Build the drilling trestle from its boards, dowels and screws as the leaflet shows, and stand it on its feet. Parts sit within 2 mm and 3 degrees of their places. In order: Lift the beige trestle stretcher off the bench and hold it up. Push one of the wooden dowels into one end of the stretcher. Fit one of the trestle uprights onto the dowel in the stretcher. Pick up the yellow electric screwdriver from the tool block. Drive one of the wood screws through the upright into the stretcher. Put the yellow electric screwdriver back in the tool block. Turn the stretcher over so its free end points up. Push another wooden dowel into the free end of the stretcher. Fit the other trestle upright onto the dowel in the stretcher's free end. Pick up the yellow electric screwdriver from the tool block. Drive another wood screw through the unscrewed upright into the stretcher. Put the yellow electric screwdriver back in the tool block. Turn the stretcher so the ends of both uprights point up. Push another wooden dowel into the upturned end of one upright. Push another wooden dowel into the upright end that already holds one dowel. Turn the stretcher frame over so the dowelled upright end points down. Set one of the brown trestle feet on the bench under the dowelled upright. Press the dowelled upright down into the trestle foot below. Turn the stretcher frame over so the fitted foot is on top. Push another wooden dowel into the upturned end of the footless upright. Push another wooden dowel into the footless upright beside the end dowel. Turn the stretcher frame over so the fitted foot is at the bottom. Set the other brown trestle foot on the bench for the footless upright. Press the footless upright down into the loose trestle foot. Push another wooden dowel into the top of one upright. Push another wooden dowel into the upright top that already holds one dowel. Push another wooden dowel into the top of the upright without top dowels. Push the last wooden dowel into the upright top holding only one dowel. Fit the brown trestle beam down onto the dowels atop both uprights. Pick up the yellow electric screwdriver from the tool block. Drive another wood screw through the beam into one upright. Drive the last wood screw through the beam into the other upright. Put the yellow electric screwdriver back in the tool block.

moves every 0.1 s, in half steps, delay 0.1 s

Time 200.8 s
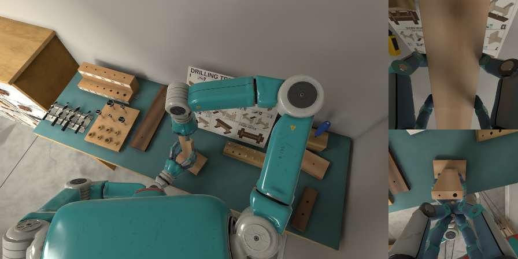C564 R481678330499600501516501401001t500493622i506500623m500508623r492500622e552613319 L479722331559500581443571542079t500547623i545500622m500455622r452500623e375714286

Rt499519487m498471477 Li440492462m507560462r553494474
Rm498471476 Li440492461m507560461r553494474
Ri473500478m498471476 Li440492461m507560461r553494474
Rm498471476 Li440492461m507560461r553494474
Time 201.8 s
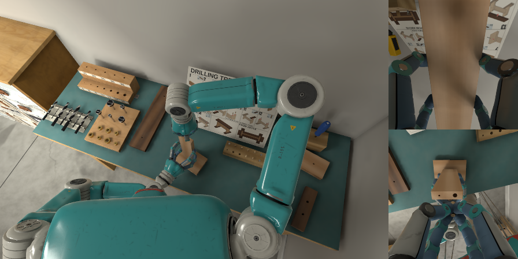C564 R481679330499600501516501401001t500493622i506500623m500508623r492500622e552614319 L478722331559500581442571541079t500547623i545500622m500455622r452500623e375714287

R503506497t499519487m498471476 Li440492462m507560462r553494474
R501506496m498471476 Li440492462m507560462r553494474
R501506496t499519486m498471476 Li440492461m507560461r553494474
R503508497t499519486m498471476 Li440492461m507560461r553494474
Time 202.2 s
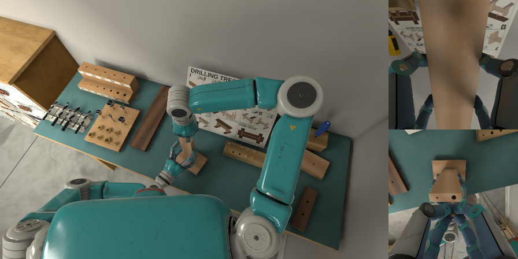C564 R481681330499600501516501401001t500493622i506500623m500508623r492500622e552615319 L478722332559500581442570541079t500547623i545500622m500455622r452500623e375714287

R503508497t499519486m498471476 Li440492461m507560461r553494474
R503506497t499519486m498471476 Li440492462m507560462r553494474
R500506497t499519487m498471476 Li440492462m507560462r553494474
R500508497t499519487m498471476 Li440492461m507560461r553494474
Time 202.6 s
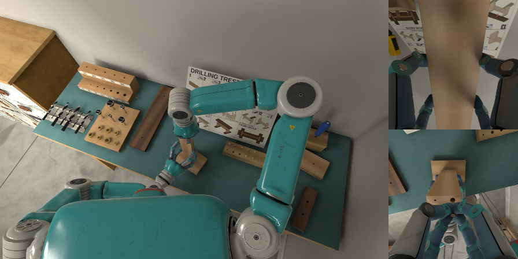C564 R482683330499600501516501401001t500493622i506500623m500508623r492500622e552616320 L478722332559500581442570541079t500547623i545500622m500455622r452500623e375714287

R500510497t499519487m497471476 Li440492461m507560461r553494474
R500508497t499519487m497471476 Li440492461m507560461r553494474
R499508499t499519487m497471477 Li440492462m507560462r553494474
R499510499t499519487m497471477 Li440492462m507560462r553494474
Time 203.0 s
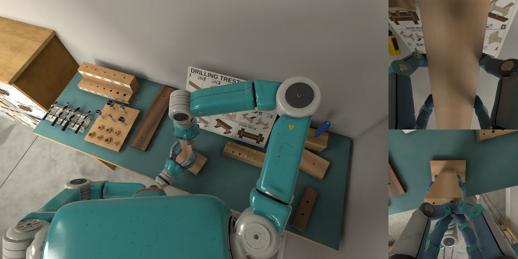C564 R481686330499600501516501401001t500493622i506500623m500508622r492500622e552617320 L478722331559500581442570542079t500548623i545500622m500455622r452500623e375714287

R500512497t499519487m497471477 L501496499i440492461m507560462r553494474
R500514497t499519487m497471477 Li440492461m507560462r553494474
R501512496t499519487m497471477 Li440492461m507560462r553494474
R503496497t499519486m497471477r529500476 L501496499i440492461m507560462r553494474
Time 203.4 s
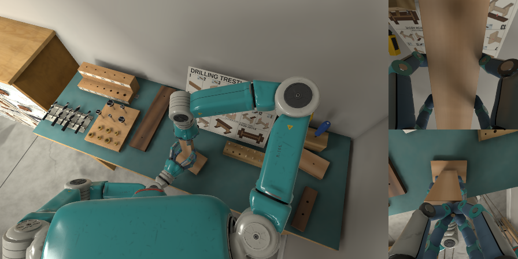C564 R481687330499600501516501401001t500493622i507500623m500508622r492500622e552618321 L478722332558500581443571541079t500548623i545500622m500455622r452500623e375714286

R503494497t499519486m497471477 Li440492461m507560462r553494474
Rt499519486m497471477 Li440492461m507560462r553494474
Rt499519487m497471477 Li440492461m507560462r553494474
Rt499519487m497471477 Li440492461m507560462r553494474
Rt499519487m497471477 Li440492461m507560462r553494474
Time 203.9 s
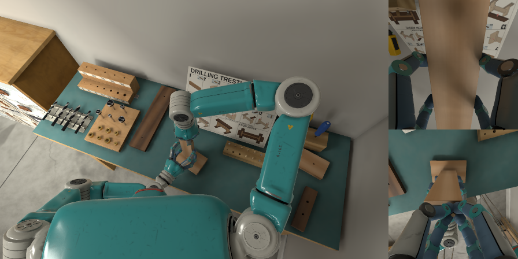C564 R481687330499600501516501401003t500492623i507500623m500508623r491500622e552618321 L478722332559500581443571542079t500548623i545500622m500455622r452500623e375714286

R500498497t499511493i483500489m498482489r518500488 Li440492461m507560462r553494474
Rt500501499i498500499m500498499r502500499 Li440492461m507560462r553494474
Rt500499500i501500500m500501500r499500500 Li440492461m507560462r553494474
Rt500498500i502500500m500503500r498500500 Li440492461m507560462r553494474
R500496497t500497499i503500499m500503499r497500499 Li440492461m507560462r553494474
Rt500493500i508500500m500507500r493500500 Li440492461m507560462r553494474
R500490497t500482500i519500499m500515500r484500500 Li440492461m507560462r553494474
R500480497t500477501i524500500m500522501r477500501 Li440492462m507560462r553494474
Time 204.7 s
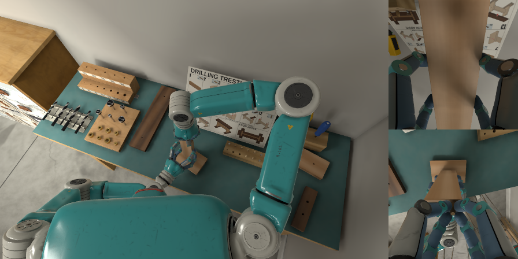C564 R481686329499600501516501401018t500484623i515500623m500515623r484500622e552617320 L478722332559500581443571542079t500548623i545500622m500455622r452500623e375714287

R497474497m500520500 Li440492462m507560462r553494474
R493476496 Li440492462m507560462r553494474
R487482496m500507500 Li440492462m507560462r553494474
R480488495 Li440492462m507560462r553494474
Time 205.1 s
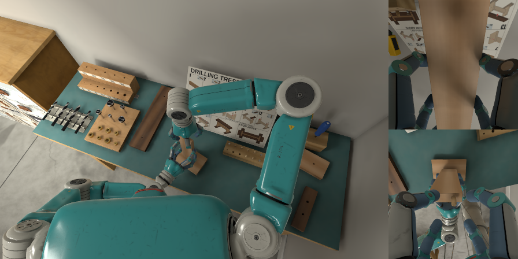C564 R480682329499600501516501401055t500466623i534500623m500534623r466500623e551615320 L478722332559500581442570541079t500548623i545500622m500455622r452500623e375714287

R473494494 Li440492462m507560462r553494474
R473496494 Li440492462m507560462r553494474
R476498494 Li440492462m507560462r553494474
R483500495 Li440492462m507560462r553494474
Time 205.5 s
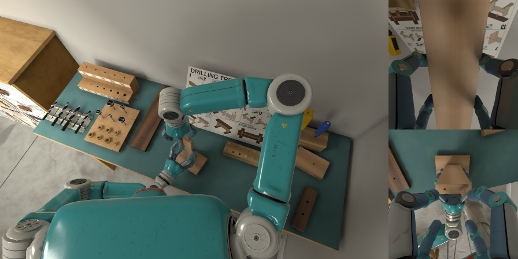C564 R474681328500600500516501401056t500465623i535500623m500535623r465500623e545615322 L478722332559500581443571541079t500548623i545500622m500455622r452500623e375714287

R490500496 Li440492462m507560462r553494474
Li440492462m507560462r553494474
R499498499 Li440492462m507560462r553494474
Li440492462m507560462r553494474
Li440492462m507560462r553494474
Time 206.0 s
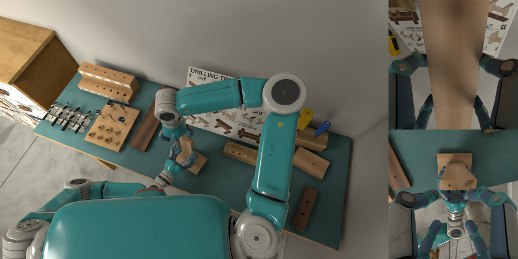C564 R473682328499600501516501401056t500465623i535500623m500535623r465500623e544615322 L478722332559500581443571541079t500548623i545500622m500455622r452500623e375714287

R500500497 Li440492462m507560462r553494474
R500504497 Li440492462m507560462r553494474
R501508499 Li440492462m507560462r553494474
R501510499 Li440492462m507560462r553494474
R500512497 Li440492462m507560462r553494474
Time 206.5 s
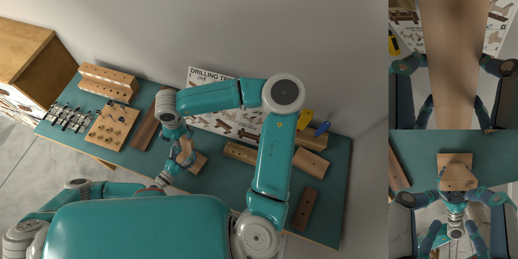C564 R473683328499600501516501401056t500465623i535500623m500535623r465500623e544616322 L478722332559500581442571541079t500548623i545500622m500455622r452500623e375714287

R500516497i501500501 Li440492461m507560462r553494474
R500520497 L501496499i440492461m507560462r553494474
R501524499 Li440492461m507560462r553494474
R503526497i503500503 Li440492461m507560462r553494474
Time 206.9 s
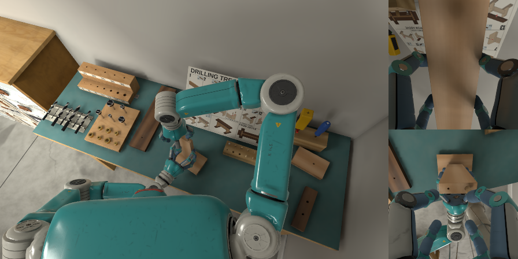C564 R472685328500600501516501401056t500465623i533500621m500535623r465500623e543616323 L478722332558500581443571541079t500547623i545500622m500455622r452500623e375714286

R501530496i504500504 Li440492461m507560462r553494474
R501532496i505500505 Li440492461m507560462r553494474
R501532496i506500506 Li440492461m507560462r553494474
R501530496i507500507 Li440492461m507560462r553494474
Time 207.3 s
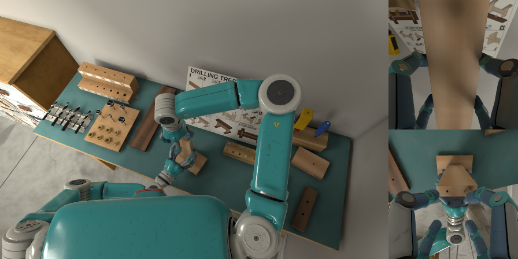C564 R472687328501600502516502401056t500465623i532500619m500535623r465500623e542617323 L478722332558500581443571541079t500547623i545500622m500455622r452500623e374714286

Ri508500507 Li440492461m507560462r553494474
Ri509500507 Li440492461m507560462r553494474
Ri510500507 Li440492461m507560462r553494474
Ri511500507 Li440492461m507560462r553494474
R503530497i511500507 Li440492461m507560462r553494474
R503534497i512500507 Li440492461m507560462r553494474
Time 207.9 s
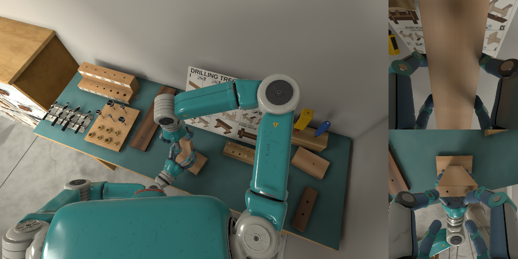C564 R472687328502600502516502401056t500465623i532500621m500535623r465500623e542617323 L478722332558500581443571541079t500547623i545500622m500455622r452500623e375714286

R503538497 Li440492461m507560462r553494474
R503538497 Li440492461m507560462r553494474
R503538497 Li440492461m507560462r553494474
R503538497 Li440492461m507560462r553494474
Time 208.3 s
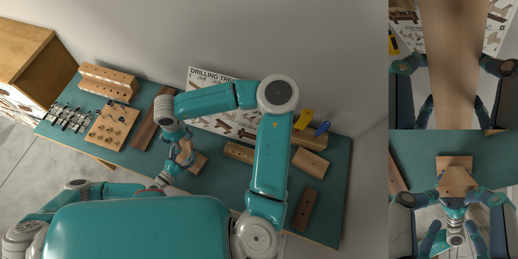C564 R472687328502600503516502401056t500465623i532500621m500535623r465500623e541617323 L478722332558500581443571541079t500547623i545500622m500455622r452500623e375714286

R503538497 Li440492461m507560462r553494474
Ri512500506 Li440492461m507560462r553494474
Li440492461m507560462r553494474
Ri512500506 Li440492461m507560462r553494474
Li440492461m507560462r553494474
R506528497i512500506 Li440492461m507560462r553494474
R506506497 Li440492461m507560462r553494474
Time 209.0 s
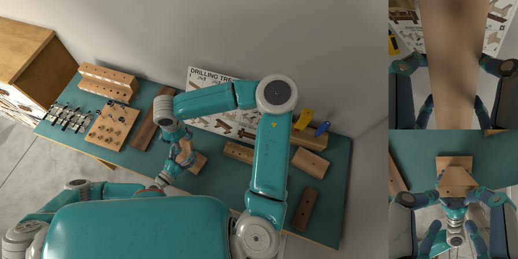C564 R472688328503600503516502401056t500465623i533500621m500535623r465500623e541617324 L478722332558500581443571541079t500547623i545500622m500455622r452500623e375714286

R504492496 Li440492461m507560462r553494474
R503488497i512500504 Li440492461m507560462r553494474
R503484497 Li440492461m507560462r553494474
R501474499i496500498 Li440492461m507560462r553494474
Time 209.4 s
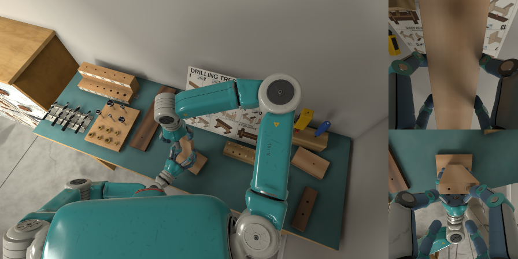C564 R472685328501600501516501401056t500465623i543500627m500535623r465500623e543617323 L478722332559500581443571541079t500548623i545500622m500455622r452500623e375714286

R510470498500506503500i492500496 Li440492461m507560462r553494474
R528474499500516500500i491500496 Li440492461m507560462r553494474
R548484498500526500500 Li440492461m507560462r553494474
R558496496500534500500e554486476 Li440492461m507560462r553494474
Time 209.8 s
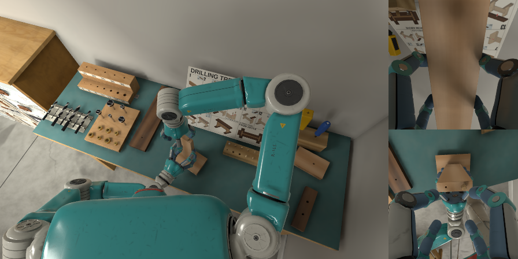C564 R477680328500600501507501400056t500465623i536500624m500535623r465500623e550614320 L478722332559500581443571541079t500548623i545500622m500455622r452500623e375714286

R563504496500536500500 Li440492461m507560462r553494474
R565506497500536500500 Li440492461m507560462r553494474
R565506497500538500500 Li440492461m507560462r553494474
R565506497500538500500 Li440492461m507560462r553494474
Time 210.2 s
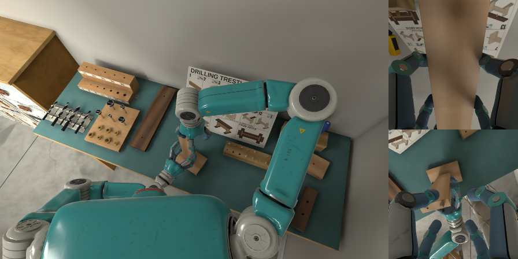C564 R489681328499600501484501401056t500465623i535500623m500535623r465500623e559613315 L478722332559500581442571542079t500548623i545500622m500455622r452500623e375714287

R565506497500538500500 Li440492461m507560462r553494474
R565506497499536499500 Li440492461m507560462r553494474
R565506497499536499500 Li440492461m507560462r553494474
R565506497500538500500 Li440492461m507560462r553494474
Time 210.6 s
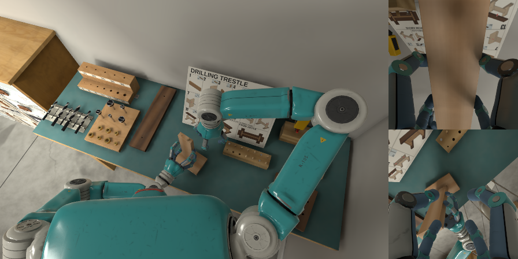C564 R505683327500600500453500412056t500465623i535500623m500535623r465500623e574614306 L478722332559500581442570542079t500548623i545500622m500455622r452500623e375714287

R565506497500538500500 Li440492461m507560462r553494474
R568506497500536500500 Li440492461m507560462r553494474
R566506498500536500500 Li440492461m507560462r553494474
R565506497500538500500e536502452 Li440492461m507560462r553494474
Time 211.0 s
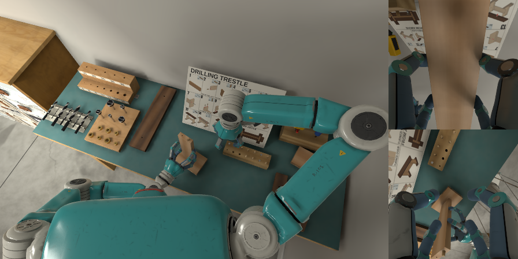C564 R518685327499600500432500426056t500465623i535500623m500535623r465500623e583616298 L478722332559500581442570542079t500548623i545500622m500455622r452500623e375714287

R565506497499538499500 Li440492461m507560462r553494474
R565504497500536497500 Li440492461m507560462r553494474
R565506497501536499500 Li440492461m507560462r553494474
R565506497500538500500 Li440492461m507560462r553494474
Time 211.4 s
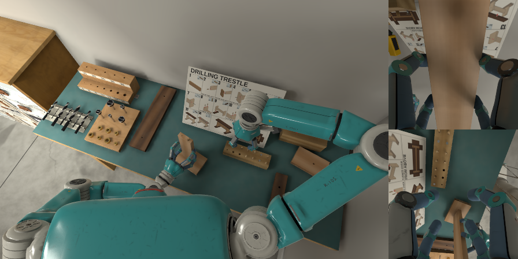C564 R534687327500600500413500451056t500465623i535500623m500535623r465500623e593618284 L478722332559500581443571542079t500548623i545500622m500455622r452500623e375714286

R564508498500538500500 Li440492461m507560462r553494474
R562512497500538500500 Li440492461m507560462r553494474
R559516497500536500500 Li440492461m507560462r553494474
R558524499500536500500 Li440492461m507560462r553494474
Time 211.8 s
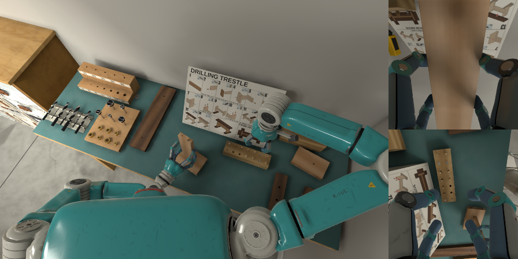C564 R548690326499600500402499479056t500465623i535500623m500535623r465500623e598621274 L478722331559500581443571541079t500548623i545500622m500455622r452500623e375714286

R555530499500538500500 Li440492461m507560462r553494474
R552536496499538499500 Li440492461m507560462r553494474
R551538498500538497500 Li440492461m507560462r553494474
R551538498501536499500 Li440492461m507560462r553494474
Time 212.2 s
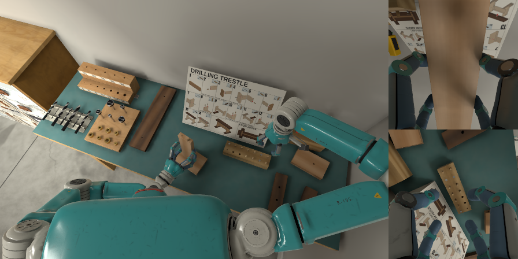C564 R559696326499600500400499504056t500465623i535500623m500535623r465500623e600623269 L478722331559500581442571541079t500548623i545500622m500455622r452500623e375714286

R551538498500536500500 Li440492461m507560462r553494474
R551538498500538500500 Li440492461m507560462r553494474
R551538498500538500500 Li440492461m507560462r553494474
R551540498500536500500 Li440492461m507560462r553494474
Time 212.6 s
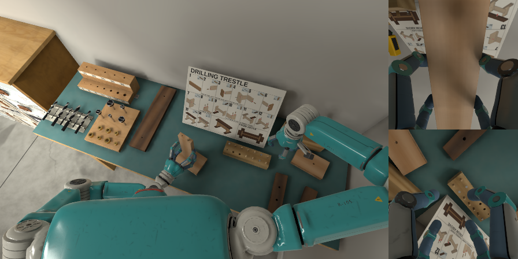C564 R571706326500600500406500535056t500465623i535500623m500535623r465500623e601625265 L478722331559500581442571541079t500548623i545500622m500455622r452500623e375714286

R552538499501536499500 Li440492461m507560462r553494474
R554538497501538499500 Li440492461m507560462r553494474
R552538496500538500500 Li440492461m507560462r553494474
R551538498500536500500 Li440492461m507560462r553494474
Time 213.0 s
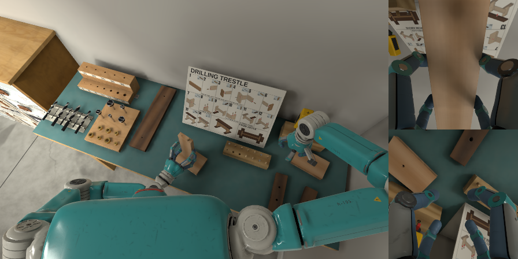C564 R583715326500600500420500560056t500465623i535500623m500535623r465500623e602627265 L478722331559500581442571541079t500548623i545500622m500455622r452500623e375714286

R551538498500536500500 Li440492461m507560462r553494474
R550538499500538500500 Li440492461m507560462r553494474
R551538498501538499500 Li440492461m507560462r553494474
R551538498501538499500e497504519 Li440492461m507560462r553494474
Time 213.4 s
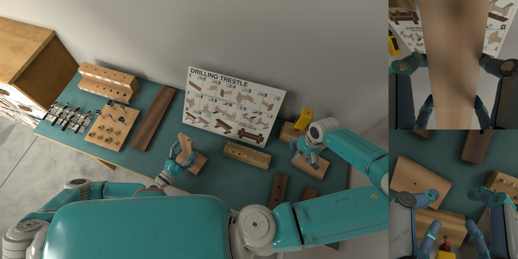C564 R594724325500600500440500580056t500465623i535500623m500535623r465500623e602629267 L478722331559500581442571541079t500548623i545500622m500455622r452500623e375714286

R551538498500536500500e497508521 Li440492461m507560462r553494474
R551536500500536500500 Li440492461m507560462r553494474
R549538496499536499500 Li440492461m507560462r553494474
R545532498501532499500 Li440492461m507560462r553494474
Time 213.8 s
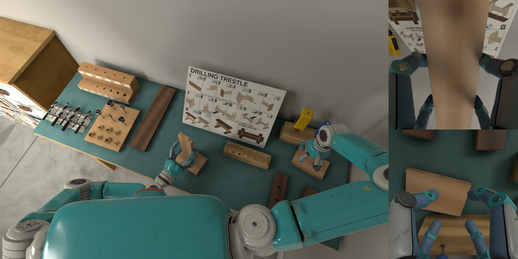C564 R604732325499600500462500592056t500465623i535500623m500535623r465500623e602631270 L478722332559500581443571541079t500548623i545500622m500455622r452500623e375714286

R534524498501524499500 Li440492461m507560462r553494474
R523516499500516500500 Li440492461m507560462r553494474
R513508498500510500500 Li440492461m507560462r553494474
Li440492461m507560462r553494474
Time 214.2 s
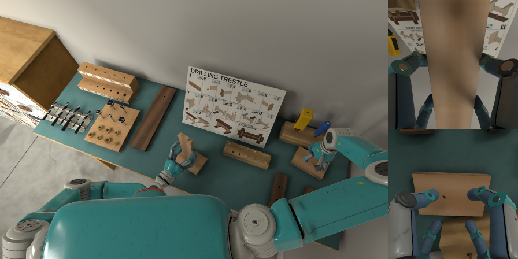C564 R612738325500600500480500598056t500465623i535500623m500535623r465500623e601634274 L478722331559500581443571541079t500548623i545500622m500455622r452500623e375714286

R501498499 Li440492461m507560462r553494474
Li440492461m507560462r553494474
Li440492461m507560462r553494474
R500504500 Li440492461m507560462r553494474
R501518501 Li440492461m507560462r553494474
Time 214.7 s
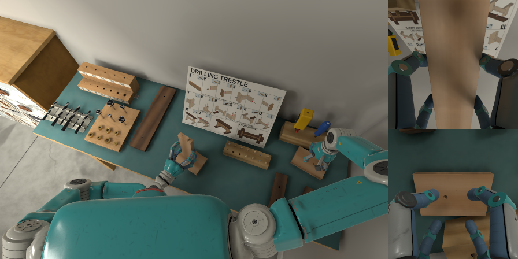C564 R613739325500600500482500598056t500465623i535500623m500535623r465500623e601635274 L478722332559500581442571541079t500548623i545500622m500455622r452500623e375714286

R503530503 Li440492461m507560462r553494474
R503534503 Li440492461m507560462r553494474
R503530503 Li440492461m507560462r553494474
R501526501 Li440492461m507560462r553494474
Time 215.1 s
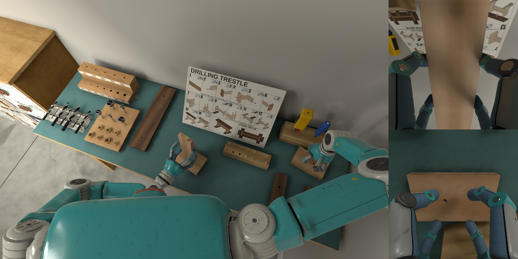C564 R613746326500600500482500598056t500465623i535500623m500535623r465500623e601639279 L478722332559500581443571541079t500548623i545500622m500455622r452500623e375714286

R500522500 Li440492461m507560462r553494474
R501518499 Li440492461m507560462r553494474
R500514500 Li440492461m507560462r553494474
R500518497 Li440492461m507560462r553494474
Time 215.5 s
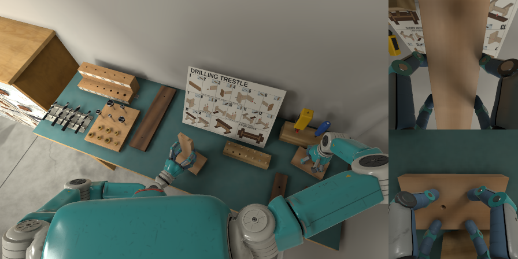C564 R613749326500600500482500598056t500465623i535500623m500534623r465500623e600642280 L478722331559500581443571542079t500548623i545500622m500455622r452500623e375714286

R498520496 Li440492461m507560462r553494474
R495520487 Li440492461m507560462r553494474
R492520479m500501501r500500501 Li440492461m507560462r553494474
R489520471i501500501 Li440492461m507560462r553494474
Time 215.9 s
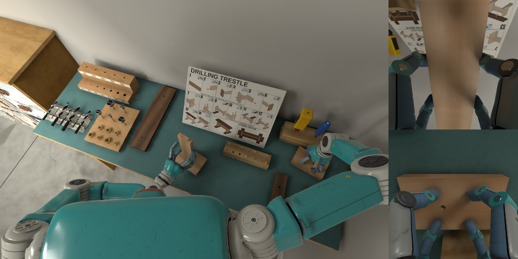C564 R613749326500600501482499598056t500466623i534500622m500535623r465500623e600641279 L478722331559500581443571542079t500548623i545500622m500455622r452500623e375714286

R487520467 Li440492461m507560462r553494474
R487520464t500497501 Li440492461m507560462r553494474
R490518467t500496501i505500502 Li440492461m507560462r553494474
R494518473t500495501m500498501r502500501 Li440492461m507560462r553494474
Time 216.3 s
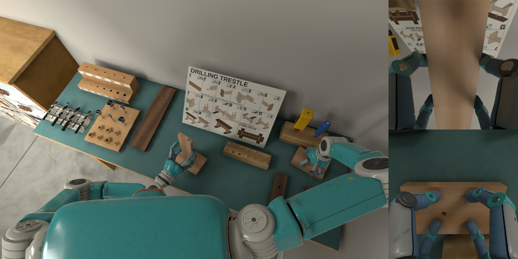C564 R611749322501600502483498598056t500468622i532500622m500538623r464500623e601639277 L478722331559500581443571542079t500548623i545500622m500455622r452500623e375714286

R496512480i506500502m500497501 Li440492461m507560462r553494474
R498500482t500495501i506500502m500496501 Li440492461m507560462r553494474
R499488486t500497501i506500502m500495500 Li440492461m507560462r553494474
R498478493t500501500m500494500r501500500 Li440492461m507560462r553494474
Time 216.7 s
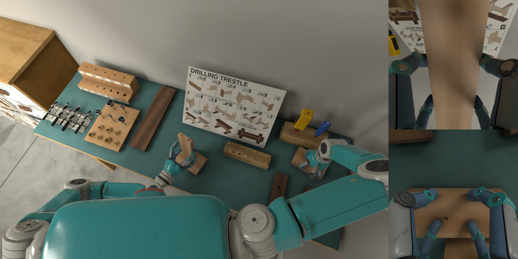C564 R611749320500600501482499598060t500463623i536500624m500537624r465500624e602638275 L478722332559500581443571541079t500548623i545500622m500455622r452500623e375714287

R499476499i499500499m500498499 Li440492461m507560462r553494474
Ri497500499m500500499r500500499 Li440492461m507560462r553494474
R500494500 Li440492461m507560462r553494474
Rt500501500 Li440492461m507560462r553494474
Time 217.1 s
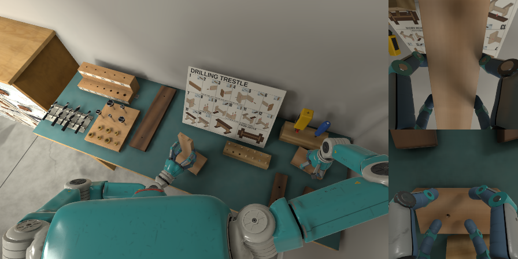C564 R611746319500600500482500598056t500464623i536500624m500533623r466500624e602637274 L478722331559500581443571541079t500548623i545500622m500455622r452500623e375714287

Rm500501500r499500500 Li440492461m507560462r553494474
R500496497t500493500i507500500m500508500r492500500 Li440492461m507560462r553494474
R500490497t500484500i516500500m500517500r483500500 Li440492461m507560462r553494474
R500482497t500477500i523500500m500524500r476500500 Li440492461m507560462r553494474
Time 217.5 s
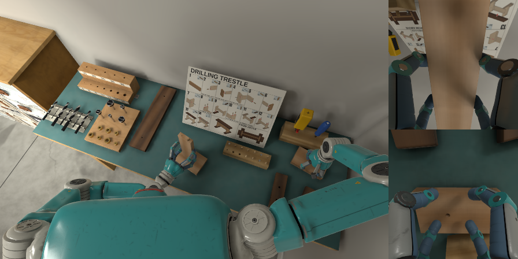C564 R611745319500600500482500598068t500459624i540500624m500540623r460500623e602636273 L478722332559500581442571541079t500548623i545500622m500455622r452500623e375714287

R498474496500502500500t500473500i527500500m500528500r472500500 Li440492461m507560462r553494474
R498470496t500476499i529500497m500529498r471500498 Li440492461m507560462r553494474
R498474496t500477495i527500493m500526494r474500494 Li440492461m507560462r553494474
R498482496t500482494 Li440492461m507560462r553494474
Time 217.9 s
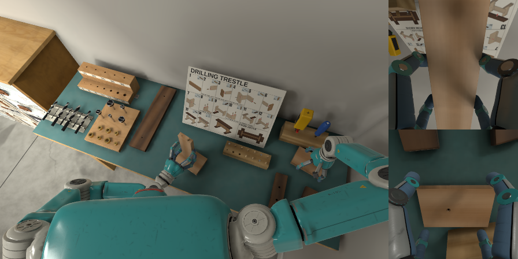C564 R610740319500600500483500599126t500428623i573500622m500573622r427500622e602633270 L478722331559500581442571542079t500548623i545500622m500455622r452500623e375714286

Rm500509495r491500495 Li440492461m507560462r553494474
Rt500494497 Li440492461m507560462r553494474
R501496499t500499499 Li440492461m507560462r553494474
Li440492461m507560462r553494474
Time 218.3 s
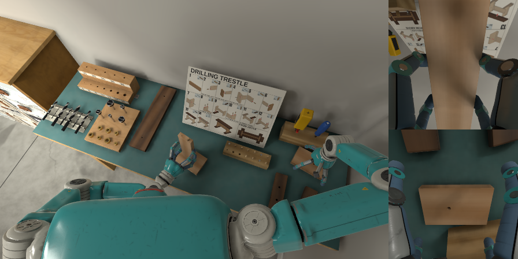C564 R610739319500600500483500599126t500417618i582500618m500581618r419500618e602633269 L478722331559500581442571541079t500548623i545500622m500455622r452500623e375714286

Rt500501500 Li440492461m507560462r553494474
Li440492461m507560462r553494474
R500498500t500512506i492500505m500494504r507500504 Li440492461m507560462r553494474
R502500504t500514506i488500506m500490506r511500506 Li440492461m507560462r553494474
R505500510i487500505m500490505 Li440492461m507560462r553494474
R508500518t500507501i487500502m500489503r510500503 Li440492461m507560462r553494474
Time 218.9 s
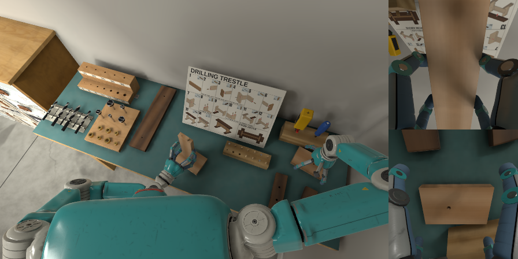C564 R610739319500600500483500599126t500428623i575500622m500576621r424500621e602633270 L478722331559500581442571541079t500548623i545500622m500455622r452500623e375714286

R510498522i488500501m500490501r511500501 Li440492461m507560462r553494474
R510498525t500502500i488500500m500487501r513500500 Li440492461m507560462r553494474
R509500519t500502500i488500500m500487500r512500500 Li440492461m507560462r553494474
R506500514t500507500i488500500m500488500r512500500 Li440492461m507560462r553494474
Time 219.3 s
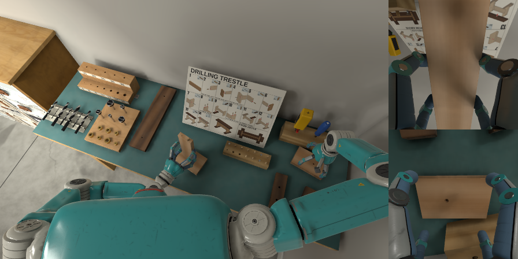C564 R613739325500600500483500599117t500433623i560500623m500563623r438500623e602635274 L478722331559500581442571541079t500548623i545500622m500455622r452500623e375714286

R505498507t500510500i488500500m500488500r512500500 Li440492461m507560462r553494474
Rt500510500i488500500m500488500r512500500 Li440492461m507560462r553494474
Rt500509500i489500500m500488500r512500500 Li440492461m507560462r553494474
Rt500509500i495500500m500494500r505500500 Li440492461m507560462r553494474
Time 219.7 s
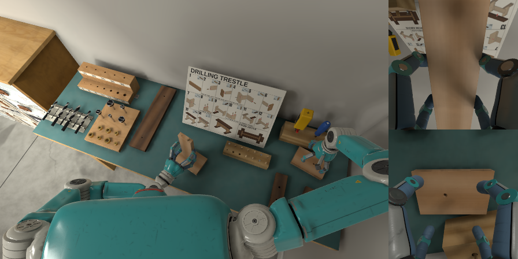C564 R613739326500600500483500599092t500443623i547500623m500549623r452500623e601636275 L478722331559500581442571541079t500548623i545500622m500455622r452500623e375714286

Rt500509500i496500500m500495500r505500500 Li440492461m507560462r553494474
Rt500509500m500496500r504500500 Li440492461m507560462r553494474
Rt500509500 Li440492461m507560462r553494474
Rt500510499i481500496m500481496r518500496 Li440492461m507560462r553494474
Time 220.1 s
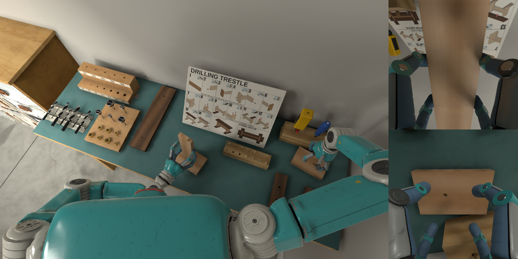C564 R613739326500600500483500599075t500454623i542500623m500542623r458500623e601636275 L478722331559500581442571541079t500548623i545500622m500455622r452500623e375714286

Rt500527493i460500484m500460484r540500484 Li440492461m507560462r553494474
Rt500507499i493500499m500493499r507500499 Li440492461m507560462r553494474
Rt500495501i514500503m500513503r487500503 Li440492461m507560462r553494474
R501500499 Li440492461m507560462r553494474
